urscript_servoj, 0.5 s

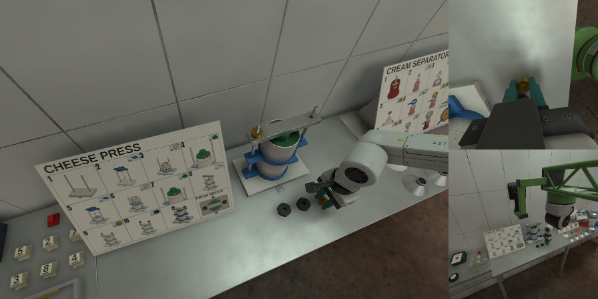R joints 84 77 -129 100 -113 56 -61, 617 -204 32, 0 0 -100, -100 1 0, 27. Torso joints 609. Base. Camera 508 169 668, 52 -20 -83, -36 -93 0
servoj([1.4623, 1.3451, -2.2489, 1.7388, -1.9801, 0.9693, -1.0702])
rq_move(183)
set_torso([0.609])
set_base([0.000, 0.000, 0.0000])

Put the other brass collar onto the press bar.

servoj([1.4301, 1.5073, -2.0889, 1.8302, -1.7882, 1.0919, -1.0848])
rq_move(254)
set_base([0.000, 0.000, 0.0001])
